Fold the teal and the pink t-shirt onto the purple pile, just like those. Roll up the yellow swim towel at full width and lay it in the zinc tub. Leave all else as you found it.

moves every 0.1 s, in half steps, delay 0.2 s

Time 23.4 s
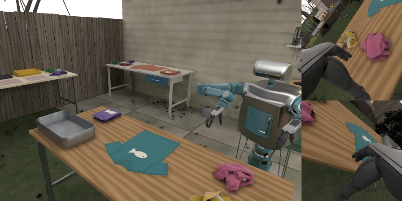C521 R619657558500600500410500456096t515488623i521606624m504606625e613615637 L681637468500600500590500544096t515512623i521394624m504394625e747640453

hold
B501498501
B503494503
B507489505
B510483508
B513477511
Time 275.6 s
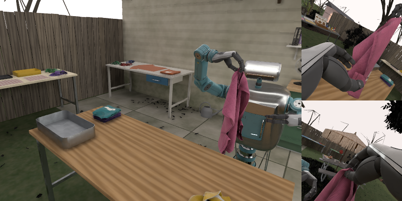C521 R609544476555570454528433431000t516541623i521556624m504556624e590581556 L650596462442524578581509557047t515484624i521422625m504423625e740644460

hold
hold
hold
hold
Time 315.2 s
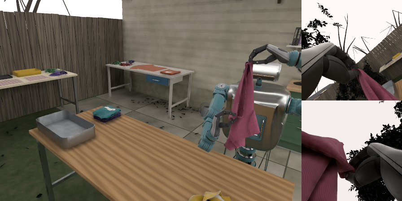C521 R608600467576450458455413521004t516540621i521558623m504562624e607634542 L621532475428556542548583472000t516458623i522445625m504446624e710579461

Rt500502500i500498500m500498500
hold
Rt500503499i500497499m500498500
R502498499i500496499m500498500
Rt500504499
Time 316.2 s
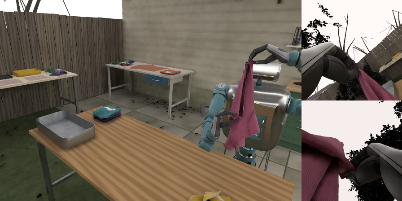C521 R609600467576450458455413521000t516542622i521556624m504557624e607634542 L621532475428556542548583472000t516458623i522445625m504446624e710579461

R502498499t500505499i499495499
Rm500498500
hold
Rt501506498i500494498m500498500
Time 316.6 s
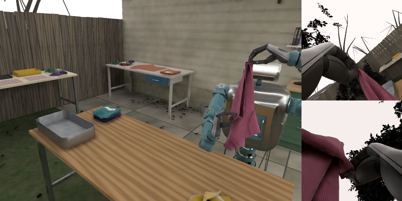C521 R609600466576450458455413521000t516542622i521556624m504557624e607634542 L621532475428556542548583472000t516458623i522445625m504446624e710579461

Rt501507498i500493498
Rm500498499
hold
Rm500497499
Ri500493497
Rt500508497
R498498501500502500500
R495498503500506500500i499493498e480516519
R494498507501512502500e464528535
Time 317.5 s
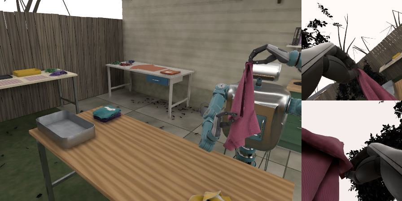C521 R609599466576450458455413521000t516542623i521556624m504555624e607634542 L621532475428556542548583472000t516458623i522445625m504446624e710579461

R491500510505520506500e453540553 L498500499500498500500
R487498515507528506500e450544562 L498502499
R482496518508532509500i500493497e453542567 L499502498498498499500
R482492520510534509500e457536567 L499504498
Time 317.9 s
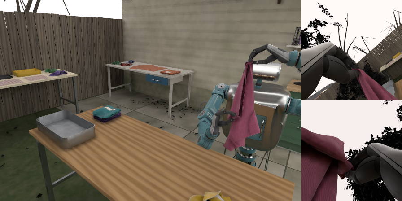C521 R607599468571454446461411525000t515542623i521555625m504555624e598642552 L620533475428556541549583472000t516458623i522445625m504446624e710579460

R482490520510534509500e462532566 L499504498500498500500
R481488522510532509500e467526561 L499506498500496500500
R479486521512530510500 L499506498501496498500
R479484523514530510500 L499506498499496498500
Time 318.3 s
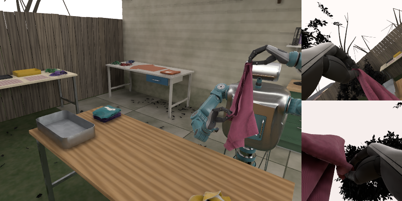C521 R602598471558463427473407526000t515542623i521555625m504555624e590649566 L620534474427556539549583473000t516458623i522445625m504446624e711580460

R479486523514530508500 L499508498
R479486523514528508500 L497508497500496500500
R477484522514526508500 L497510495501496498500
R474482524516524509500 L499510496499496498500e513498498
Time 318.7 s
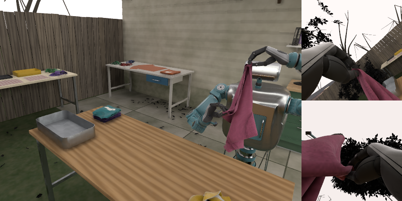C521 R597595475543475413485403521000t515542623i521555625m504555624e585652577 L620535474427557537551582474000t516458623i522445625m504446624e712581459

R474480524517522507500 L499510496499494498500
R476480524517522507500 L499510498
R476480524517522507500 L497512495499494498500
R474480526519520508500 L497512495499494498500
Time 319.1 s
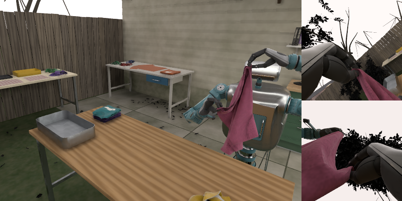C521 R591592480528488405493401510000t515542623i521555625m504555624e581651586 L619537473427559534553581475000t516458623i522445625m504446624e714581459

R474480526519518508500 L497512497499494498500
R474478526519518508500 L497514497501494498500
R472478525519516506500 L497514495501494498500
R469476526521516506500 L498516493499494498500
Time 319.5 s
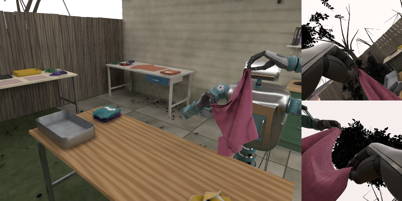C521 R585588485514503401499400497000t515542623i521555625m504554624e576647594 L618540472426560531556580477000t516458623i522445625m504446624e716581458

R466472530524516503500 L497520495499494498500
R464470531527516502500 L497524495499494498500
R463468533530516498500 L496526493499492496500
R463466533532514499500 L497528491497490495500
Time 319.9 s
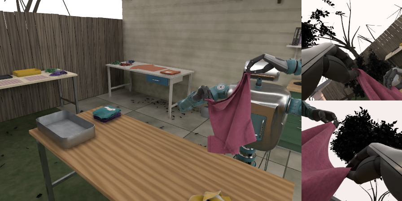C521 R578583491503520402501402480000t515542623i521555625m504554624e570634604 L618545470426561527558579479000t516458623i522445625m504446624e718583457

R464464531534512498500 L496530493497490495500
R462464528532510499500 L498530493499490496500
R467466526529506500500 L498530493499490496500
R473466521527502500500 L498530493498490493500e521494500
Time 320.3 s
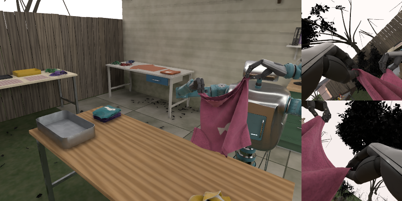C521 R569576498494545411496410456000t515542623i521555625m504554624e566611615 L617552468426565520562576483000t516458623i522445625m504446624e722584456

R479466521525494501500 L498528493498490493500
R486468521523488501500 L498526493499488496500
R491466522523480501500 L498526493499488496500
R496468522521474500500 L499526496500488494500
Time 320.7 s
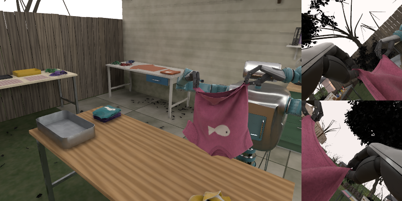C521 R564571503496558419498419442000t515542623i521555625m504554624e567600617 L616557467428567514566574487000t516458623i522445625m504446624e726584455

R499472518516472501500 L499524496500488494500
R502476515515474500500 L499520496499490496500
R503482511510480501500e501480475 L499514498499492498500
R502488507506486500500 L499510498
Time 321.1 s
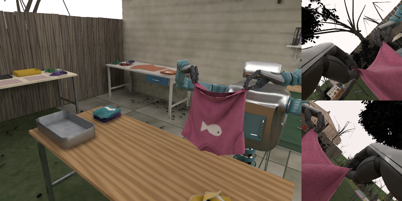C521 R564565507510569428511427432000t515542623i521555625m504554624e566597610 L616562465429570508570571492000t516458623i522445625m504446624e729582456

L500504500501498498500
hold
hold
L500498500
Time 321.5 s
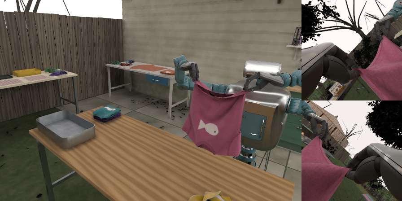C521 R565564508515571431515429431000t515542623i521555625m504554624e567595608 L616564465430571506571570494000t516458623i522445625m504446624e730582456

hold
hold
hold
hold
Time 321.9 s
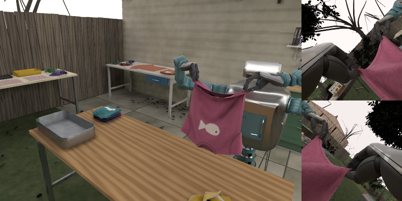C521 R565564508515571431515429431000t515542623i521555625m504554624e567595608 L616564465430571506571570494000t516458623i522445625m504446624e730582456

hold
hold
hold
hold
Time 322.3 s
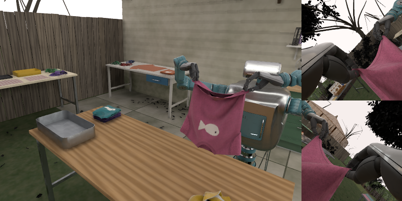C521 R565564508515570431515429431000t515542623i521555625m504554624e567595608 L616564465430571506571570494000t516458623i522445625m504446624e730582456

hold
hold
hold
hold
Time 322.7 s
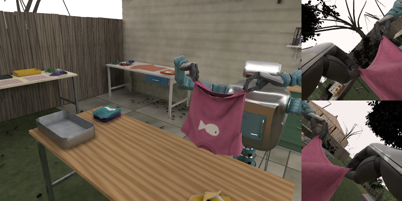C521 R565564508515570431515429431000t515542623i521555625m504554624e567595608 L616564465430571506571570494000t516458623i522445625m504446624e730582456

hold
hold
hold
hold
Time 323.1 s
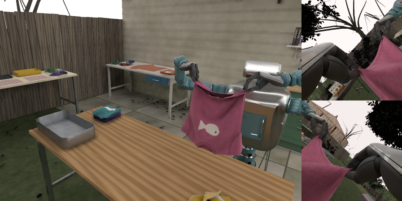C521 R565564508515571431515429431000t515542623i521555625m504554624e567595608 L616564465430571506571570494000t516458623i522445625m504446624e730582456

hold
hold
hold
hold
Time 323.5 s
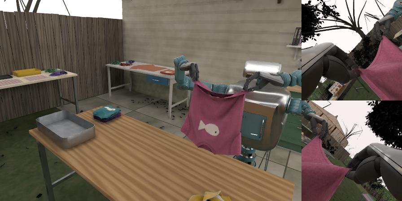C521 R565564508515571431515429431000t515542623i521555625m504554624e567595608 L616564465430571506571570494000t516458623i522445625m504446624e730582456

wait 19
B499495500
B499486500
B498477500
B497469500
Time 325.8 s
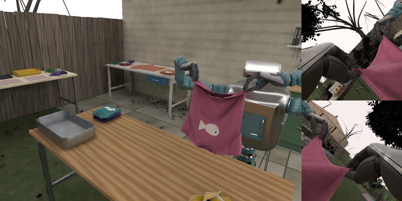C521 R564564509515571431515429431000t515542623i521555625m504554624e565595610 L615564466430571506571571494000t516458623i522445625m504446624e728582458

B495461501
B495454501
B494448500
L498500501 B494443500
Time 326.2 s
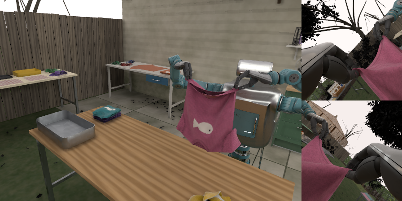C521 R554564519515571431515429431000t515542623i521555625m504554624e553595622 L605564476430571506571570494000t516458623i522445625m504446624e717582470

B493439501
B493435501
B493433501
B493432501
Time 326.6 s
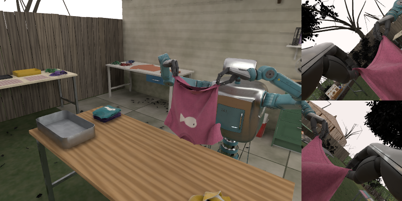C521 R536564538515571431515429431000t515542623i521555625m504554624e535595642 L588564495430571506571570494000t516458623i522445625m504446624e698582490

B493431500
B493432500
B493435501
B493438501
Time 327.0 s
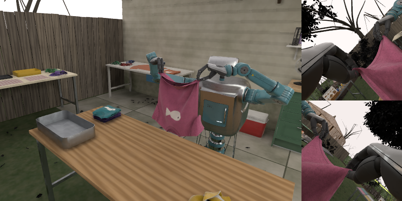C521 R515564561515571431515429431000t515542623i521555625m504554624e514595664 L567564518430571506571570494000t516458623i522445625m504446624e677582512

B493442501
B494447500
B495453500
B496460500
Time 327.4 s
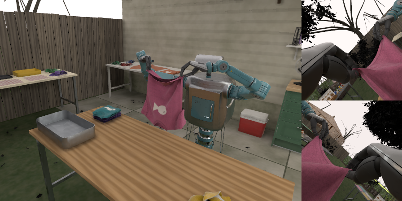C521 R496564580515570431515429431000t515542623i521555625m504554624e496595682 L548564537430571506571570494000t516458623i522445625m504446624e660582531

B497468501
B497476501
B498484500
B499492500
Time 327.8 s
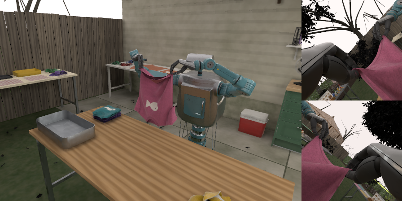C521 R485564592515570431515429431000t515542623i521555625m504554624e485595693 L536564549430571506571570494000t516458623i522445625m504446624e650582542

hold
hold
hold
hold
